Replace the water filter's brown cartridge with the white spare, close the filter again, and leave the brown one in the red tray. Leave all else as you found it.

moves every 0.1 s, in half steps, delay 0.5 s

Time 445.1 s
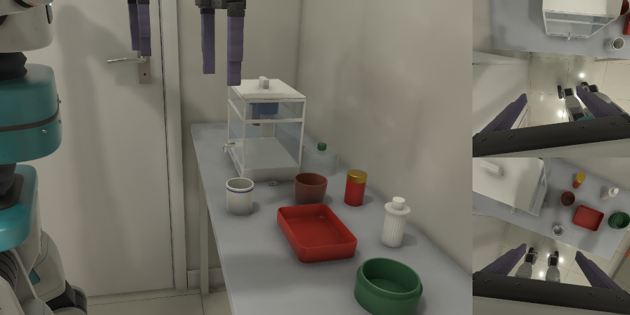C522 R493534442500600500540500408128e498478368 L438530509500600500540500408128e368450533

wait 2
L500500503
L498498507499498499500
L496496513500494497500
L493496515500492497500e480504500
L491496517497492497500e475504500
L493494521497492494500e470510501
L488496525497490494500e466514502
L486496525494488494500e463518502
L487498524494488494500e462522504
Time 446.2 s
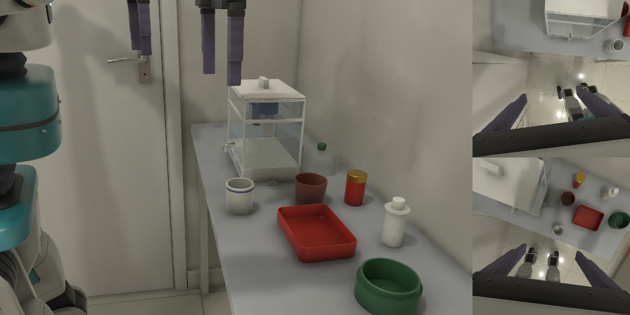C522 R493534442500600500540500408128e498478368 L438529510501600499541499409128e366451534

L487500524493488493500e462526504
L486502522492488491500e460532505
L487504518492488491500e462536507
L490508515490490493500e466542508
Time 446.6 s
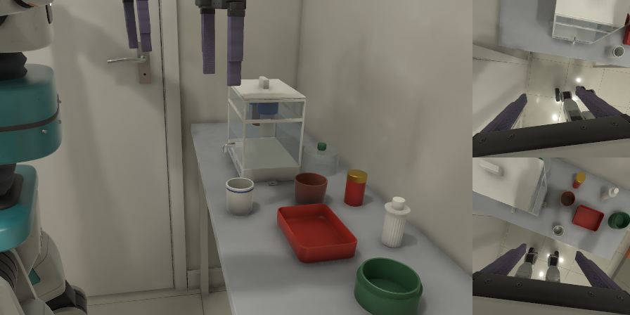C522 R493534442500600500540500408128e498478368 L436528514505600498547496412128e360454534

L491510511487492493500e469546508
L494512506486494491500e472550508
L499514499486496491500e477554511
L506518492486498491500e489558514
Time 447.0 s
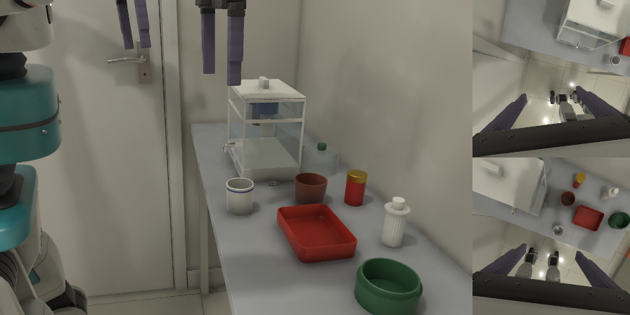C522 R493534442500600500540500408128e498478368 L433528520512599492555487418128e350460535

L510520485485502493500e494556514
L513518479485506493500e504560516
L519516473486508491500e513558516
L526516466487510493500e524556519
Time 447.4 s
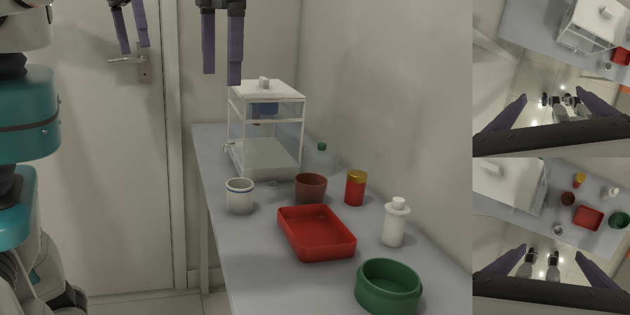C522 R493534442500600500540500408128e498478368 L431530523519597483559475423128e343471537

L529516461489514494500e532552519
L529512458489518494500e539546517
Re499498499 L529510455493520496500e545538518
L529508452496520496500e551530518
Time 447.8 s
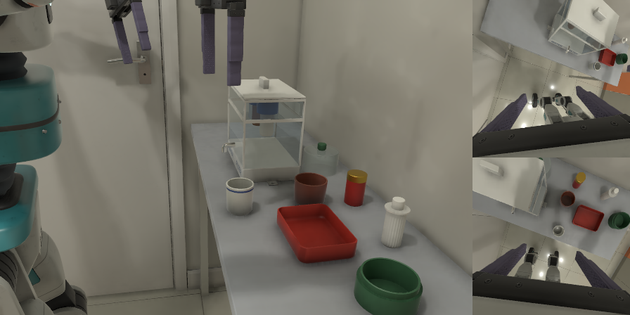C522 R493534442500600500540500408128e498478368 L433534519525593472556462426128e342484541

L532504447499524496500e562520518
L528504451501524499500e562506515
L523504458506524500500e559498512
L520502461508524500500e562492509
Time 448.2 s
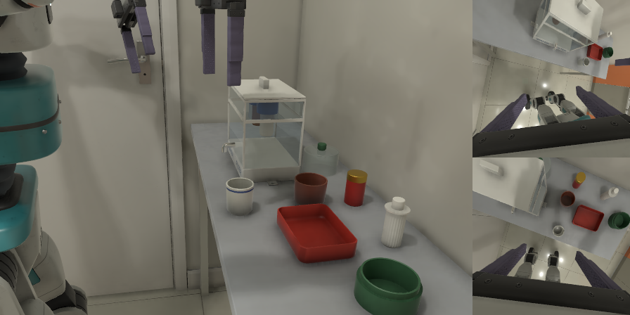C522 R493534442500600500540500408128e498478368 L439537511526588460546453425128e349495544

L519502465511524500500e559482506
Re500496497 L516502471514522500500e555474502
L512502478516520502500e551470498
L509500483517518503500e550464496
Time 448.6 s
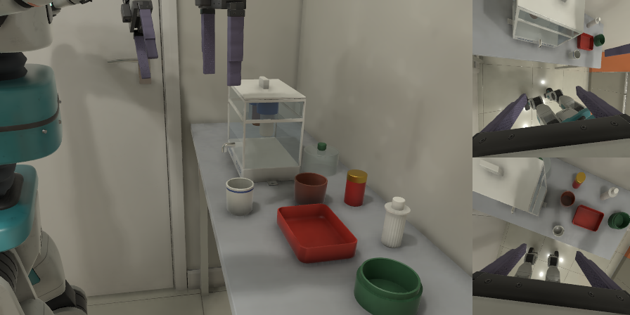C522 R493534442500600500540500408128e498478368 L445539500520587455531451419128e361500548

L507500490518518502500e544458493
L506500497518516502500e537458492
L504500501520512503500e531458492
L504500504520510503500e531460489
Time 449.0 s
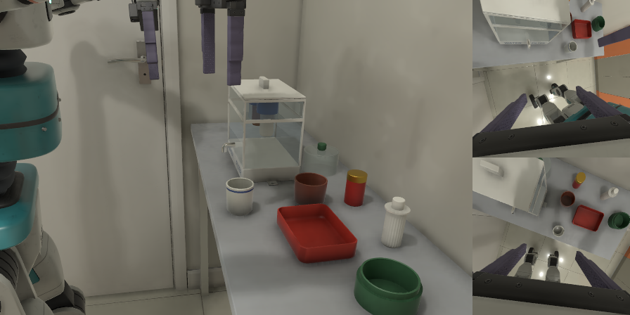C522 R493534442500600500540500408128e498477368 L449539493512591460516459410128e375496549

L504498510518510502500e524460488
L504496513518508502500e519458488
L501496513517506503500e519464488
L501496513516504502500e510468490
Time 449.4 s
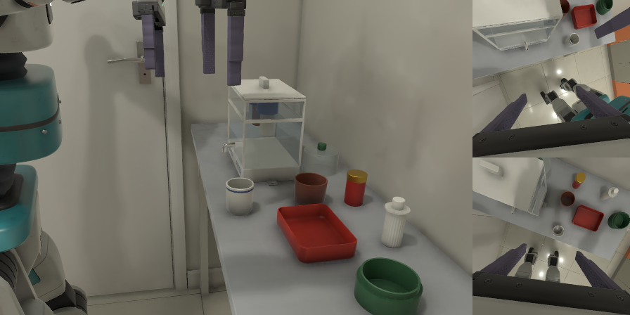C522 R493534442500600500540500408128e498478368 L451539490505596472504472404128e384487548

L501496513513504502500e507472490
L500496511510502502500e506478492
L501498510508502500500e504484493
L500498508506502500500e503488494
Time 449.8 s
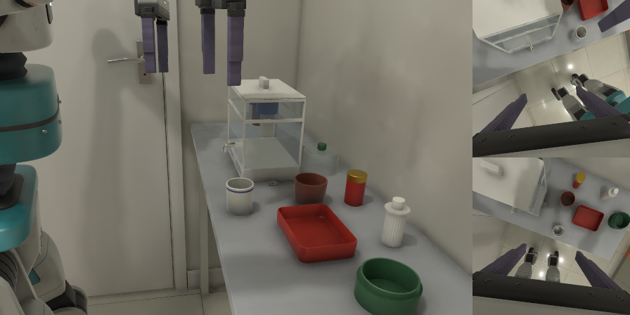C522 R493534442500600500540500408128e498478368 L452539492502599487497487401128e390478545

L499498504504500501500
hold
hold
R500502494500508500460
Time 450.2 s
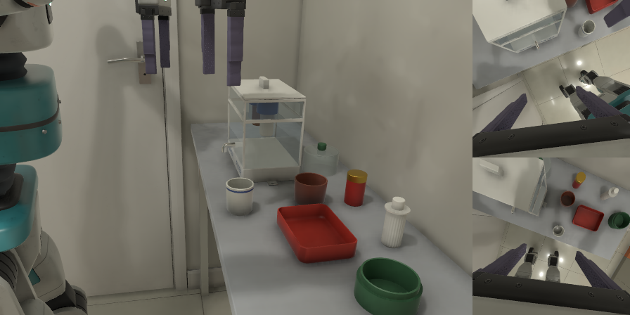C522 R493534442500600500540500408128e498478368 L452538495500600497495497400128e392472543

R499502487500520500460
R497502475500536500460
R498504460500554500500 L503500497500500500460
R496506448500572500500 L513500487499500499460
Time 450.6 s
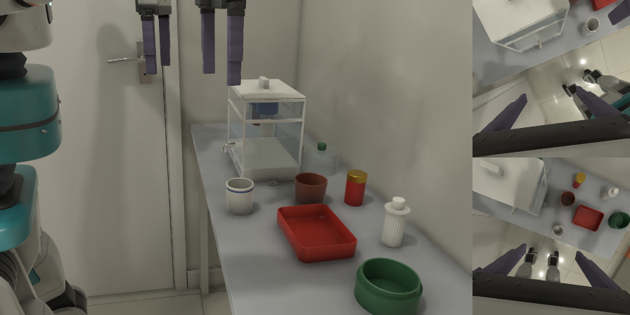C522 R493534442500600500540500408128e498478368 L452538496500600500494500400128e393470542

R497508439500586500460 L527500476499500499460
R495508435499594501480 L550500454500500500460
R497508433499596501500 L572500433500500500478e591476453
R498508432500596500500 L584500420e600476439
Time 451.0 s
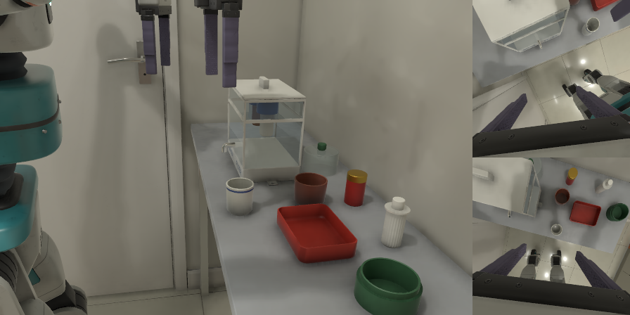C522 R493534439500600500525500403128e498478365 L452538496500600500494500400128e393470542

R495508432500598500500 L590500418e601486429
R494508433500598500500 L592500416e597494422
R495508435500594503500 L590500418e587500418
R495508441500586503500 L579500426
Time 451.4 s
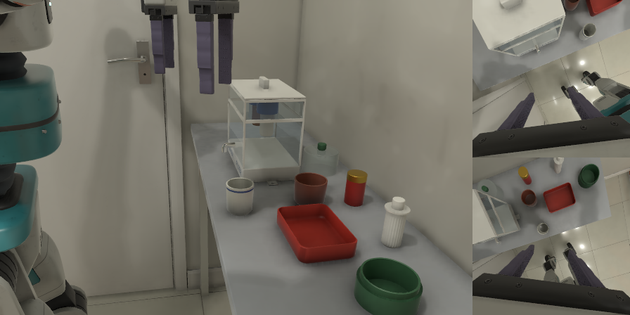C522 R492536426500600500463500407088e498477352 L458538490500600500494500400080e401469539

R496506448500576500500 L564498440500502497500
R496504459499562499500 L546498461
R496504467499548501500e483498472 L529500478500500497500
R499504479499532501500 L513500490
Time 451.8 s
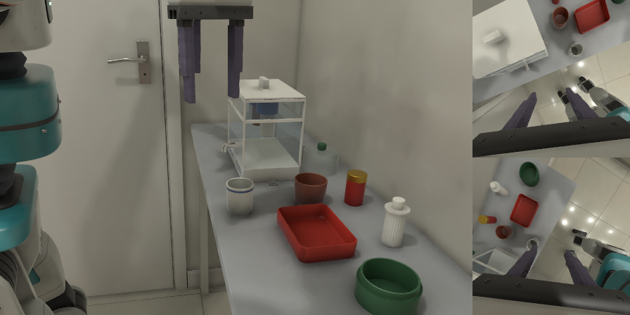C522 R491538411501600500410501457072e494477337 L478538472499600500494500400077e423465524

R499500487500518500500
R499500493500508500500
hold
hold
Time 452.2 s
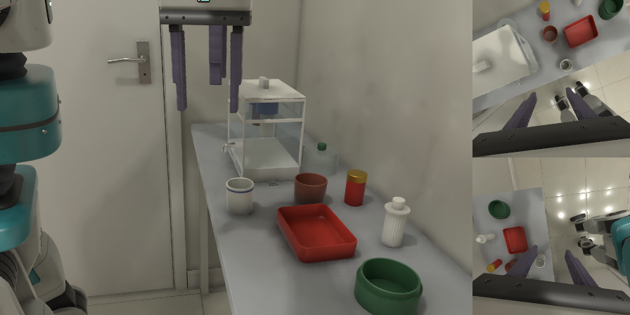C522 R490539401500600501400500508072e489478325 L491538459499600500493500400077e436466509

hold
B504500503
B514500511
B528501521
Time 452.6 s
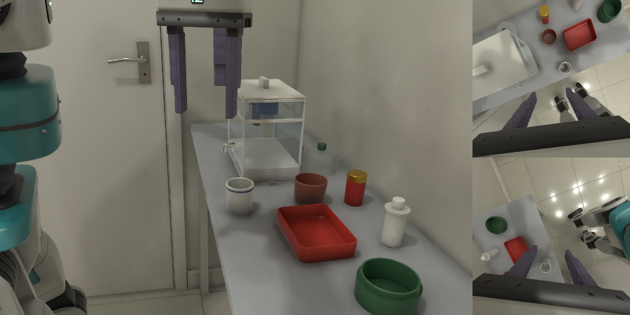C522 R490540396500600501405500530072e487478321 L493538457500600500494500400077e437467507

R506502506 B541501531
L504504504 B551502539
B557502544
B558502545
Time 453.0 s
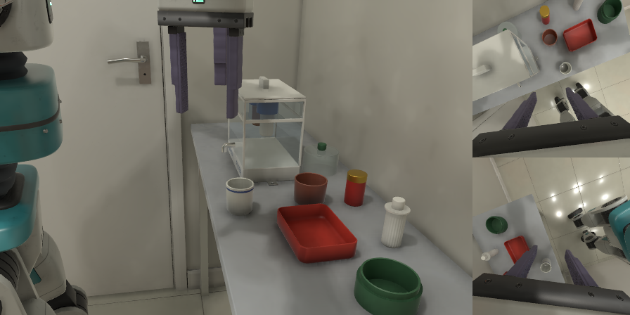C522 R491539397500600501404500529072e488478322 L494538458501600500494500400077e437467508

B554502542
B546502536
L497498499 B535501527
B522500517
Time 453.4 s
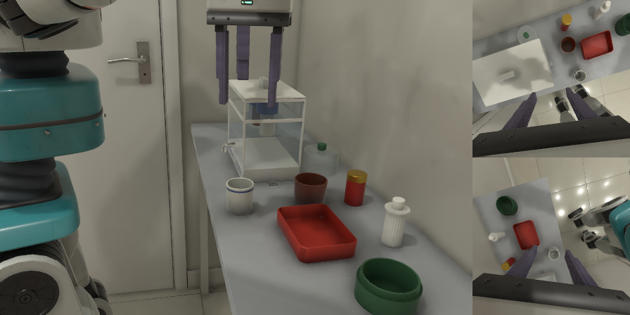C522 R509540417500600501402500519072e511478339 L506538478501600500505500400077e443467519

R497498495 L500498496
hold
hold
R500500500
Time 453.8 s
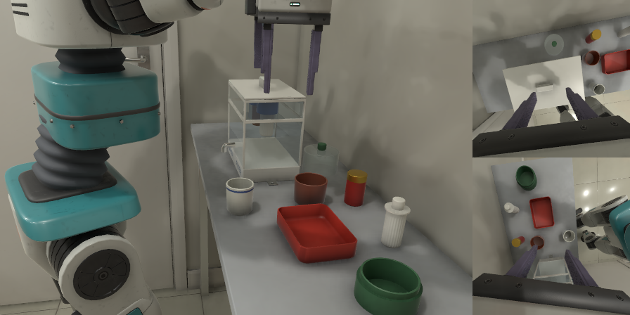C522 R528540442499600500400499507072e540478366 L517538503500600500517500401077e450467536

hold
hold
hold
E497500
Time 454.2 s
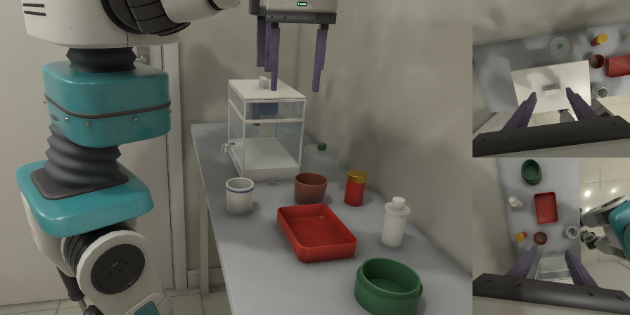C522 R530539446500600500400500505072e547478373 L519538506500600500519500402077e452467540

E480500
E450499
E416499
E388498
E374498
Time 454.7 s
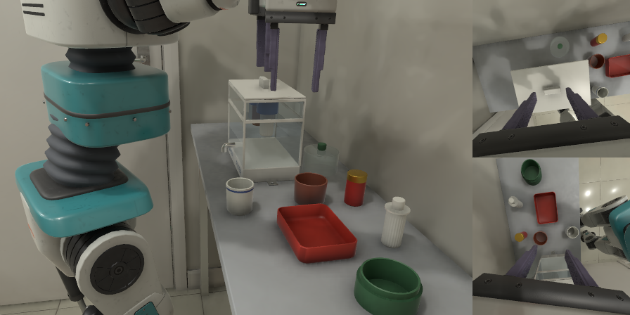C522 R530540446500600500400500505072e546478372 L519538506500600500519500402077e452467540

E376498
E394499
E426499
hold
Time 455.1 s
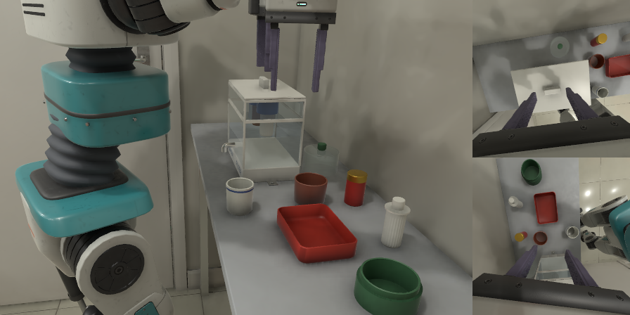C522 R530540446500600500400500505072e547478372 L519538506500600500519500402077e452467540

hold
hold
hold
hold
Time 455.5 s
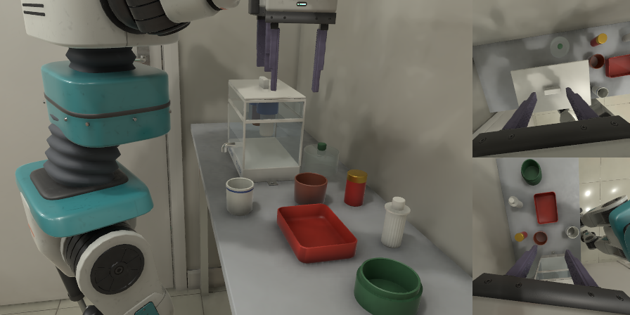C522 R530540446500600500400500505072e547478372 L519538506500600500519500402077e452467540

hold
hold
L499512496
L497524493
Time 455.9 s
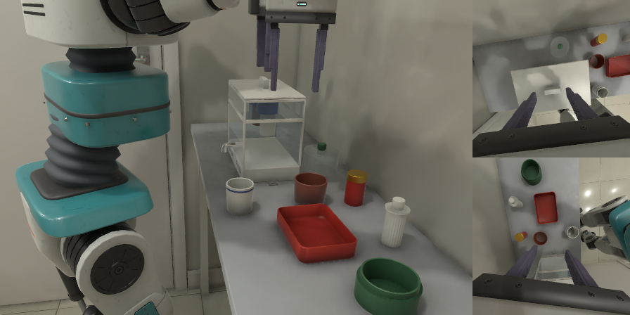C522 R530540446500600500400500505072e547478372 L519538506500600500519500402077e452467540

L497536493
L499542496
L498536498
L500524500
L500512500
hold
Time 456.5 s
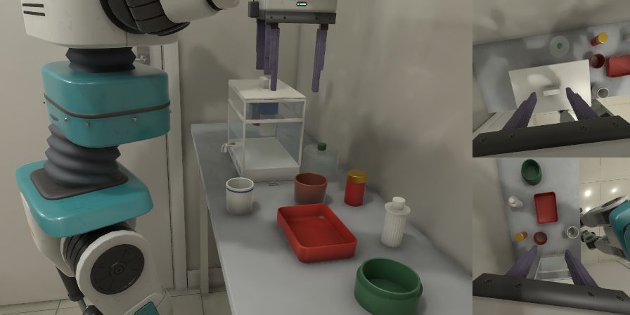C522 R530540446500600500400500505072e547478372 L519541505500600500519500402077e452468540

hold
L500500500500500500460
L500500500500500500460
L500500500500500500460
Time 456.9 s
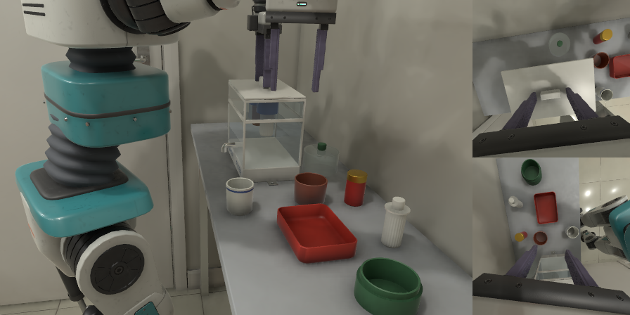C522 R530540446500600500400500505072e547478372 L518547504500600500519500402077e453471541

hold
L500500500500500500460
L500500500500500500460
L500500500500500500490
L500500500500500500490
L500500500500500500490
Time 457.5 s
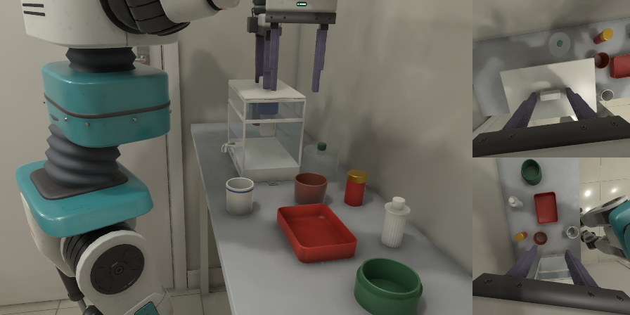C522 R530540446500600500400500505072e547478372 L518549504500600500519500402071e453471541

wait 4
R498500508500508500500 L500486500
R496502520500518500500 L500474502500500502500
R492504539498532500500 L496462518500498502500
R488506557500548500500 L488460538500496500500
R484508578500568500500 L477472573500492498500
R481510594500582500500 L467490601500490500500e442496545
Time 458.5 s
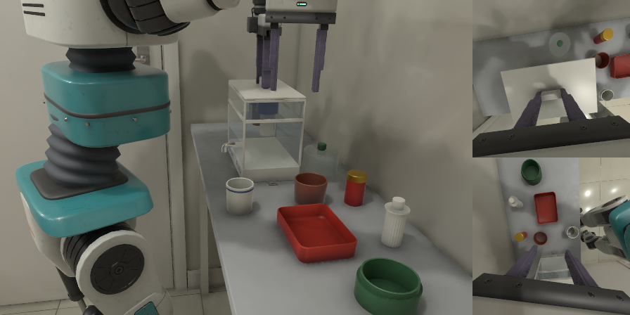C522 R530540446500600500400500505072e547478372 L518549505500600500519500402049e453471541

R478512606500592498500e494472607 L462498615500488502500e437502546
R478512608500596498500e484474609 L462498617500488500500e440508545
R478510610502598498500e478482608 L462498615500488500500e441510537
R478512610502598498500e471488604 L462498615502488500500e447510530
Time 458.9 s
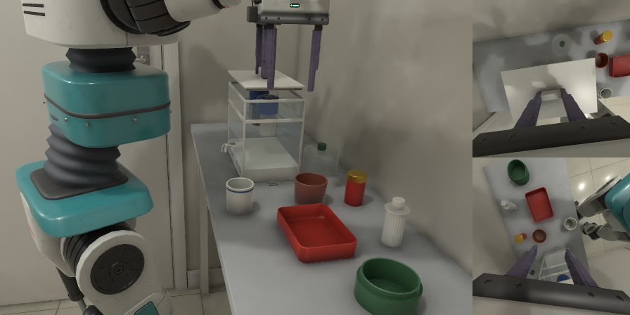C522 R529540454500600500404500529072e548476382 L517541509500600500520500402049e450469543

R480512608502596500500e463492601 L464498617502488500500e452510525
R481510604502592500500 L465498613502488500500e459510520
R481508592502582498500 L468498598500490500500e468510516
R484508578502570498500 L474498578500492500500
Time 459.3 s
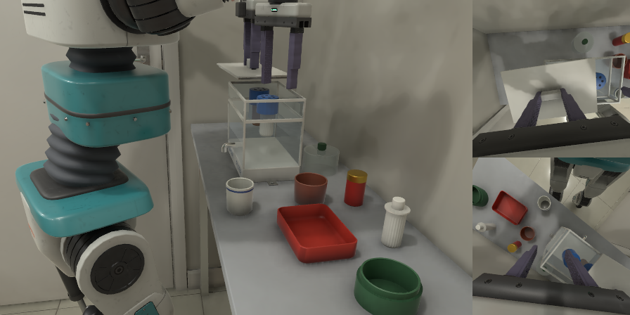C522 R525543473500600499437501577072e547471405 L510540529500600500527500404049e437469553

R489506563502556498500 L483498554502494500500
R492506547502542500500 L490500531502496500500
R496512530502526500500 L495500513
R497518514502512500500
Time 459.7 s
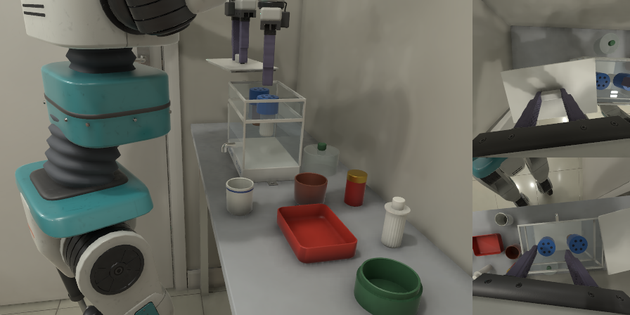C522 R519545500500600499514501599072e539469428 L501540558500600500537500407049e426472559

R499512504
hold
R500500500500500498500
hold
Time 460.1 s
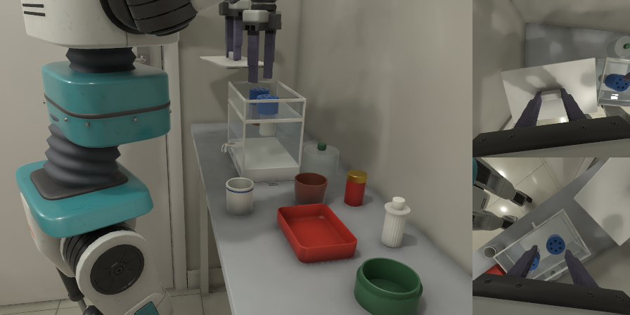C522 R516547514500600499555501583072e531471442 L497540571500600500541500409049e422474561

R500500500500500500500
hold
hold
hold
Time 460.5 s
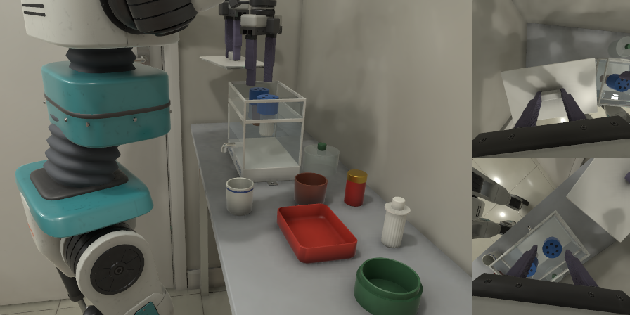C522 R516550516500600500560500580072e530472443 L497540572500600500542500409049e422474561

R500510500
R502524502
R502538502
R500542502
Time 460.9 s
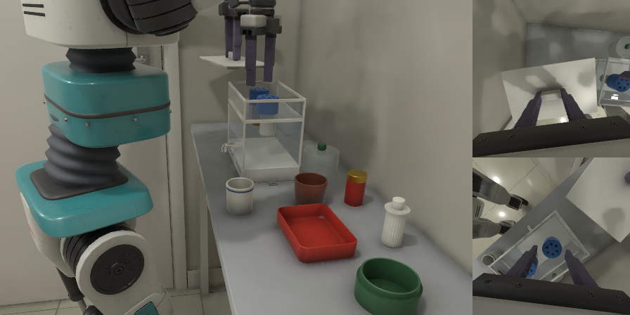C522 R516550516500600500560500580072e530472443 L497540572500600500542500409049e422474561

R498534500
R500522500
R500512500
hold
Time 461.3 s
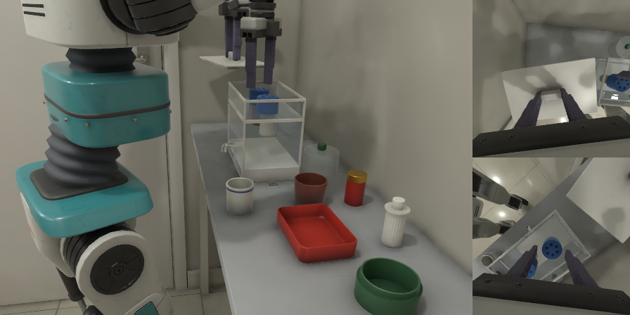C522 R516551516500600500560500580072e530473444 L497540572500600500542500409049e422474561

hold
R500500500500500500460
R500500500500500500460
R500500498500500500460
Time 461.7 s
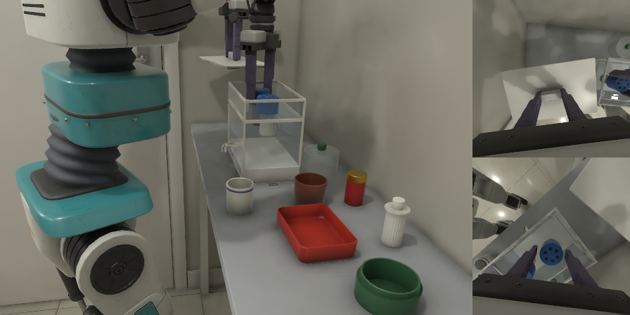C522 R516559517500600500560500580072e531477445 L497540572500600500542500409049e422474561

hold
R500498500500500500460
R498498500500500500490
R498498500500500500490
R498498500500500500490
hold
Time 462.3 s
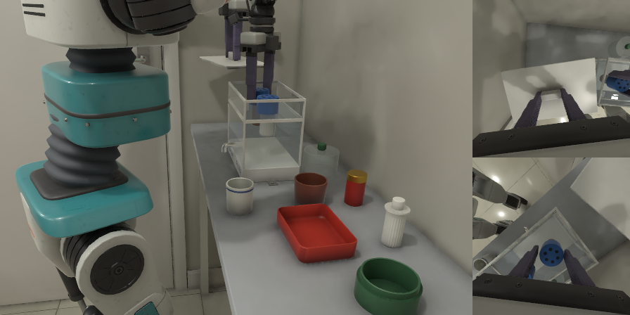C522 R516560517500600500560500580056e531477445 L497540572500600500542500409049e422474561

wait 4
R498498500500470500500
R498498500500436500500
R498498500500414500500
R498498500500400500500
R498498498500396500500
R498498498500396500500
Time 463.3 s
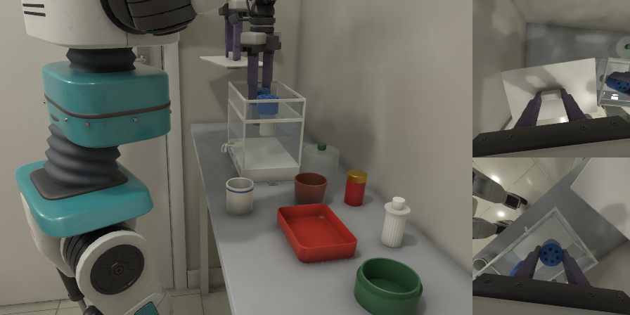C522 R516560517500600500560500580054e531477445 L497540572500600500542500409049e422474561

R498498498500396500500
R498498498500396500500
R498498498500396500500
R499498496500394500500
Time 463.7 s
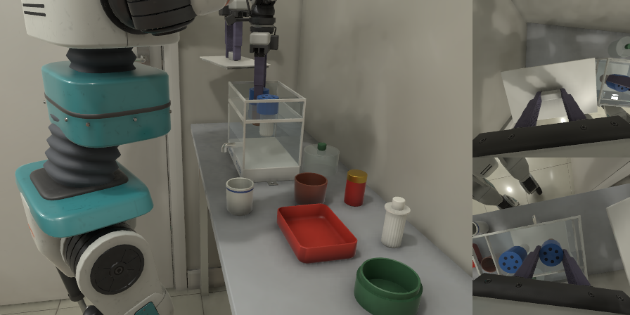C522 R517560517500600500505500600054e532479444 L497540572500600500542500409049e422474561

R499498496500394500500
R501498496500396500500
R501498496500396500500
R501498496500396500500
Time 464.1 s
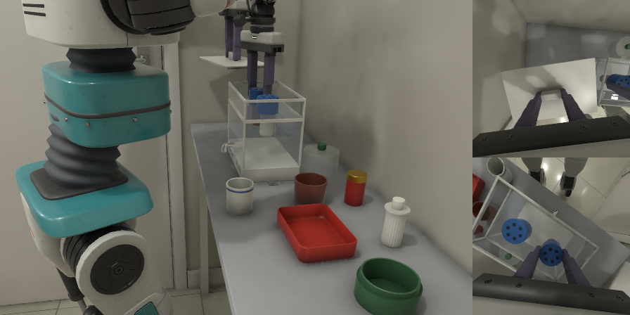C522 R516560517500600500433500574054e533482444 L497540572500600500542500409049e422474561

R501498496500396500500
R501498496500396500500
R503498496500396500500
R503500496500396500500
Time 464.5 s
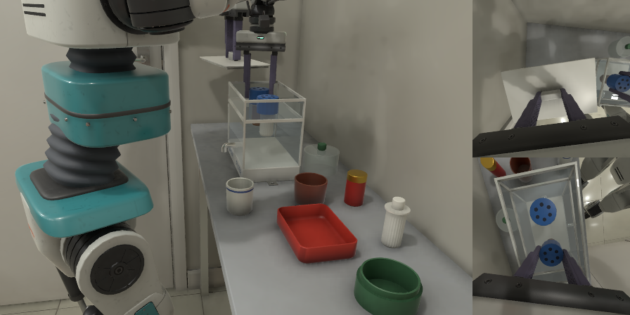C522 R516560517500600500400500504054e533485444 L497540572500600500542500409049e422474561

R503500496500396500500e503502496
R503500496500396500500
R505500497500396500500
R504500499500396500500
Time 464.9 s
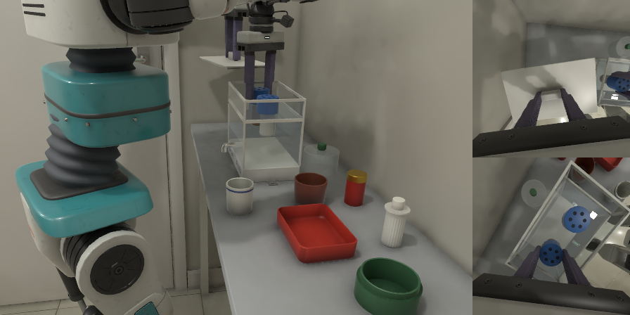C522 R516560517500600500420500440054e534487444 L497540572500600500542500409049e422474561

R504500499500398500500
R504500499500398500500
R504500499500398500500
R502500498500400500500
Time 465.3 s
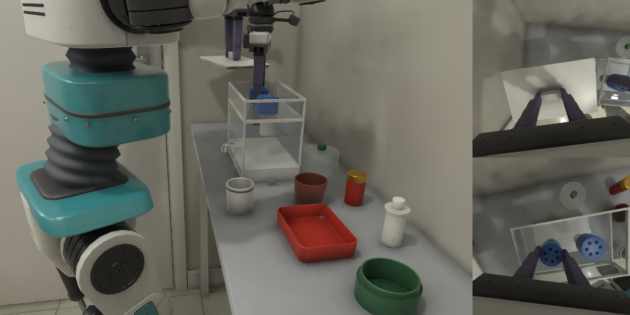C522 R516560517500600500497500400054e534488444 L497540572500600500542500409049e422474561

R502500500500414500500
R502500500500434500500
R502500500500464500500
hold
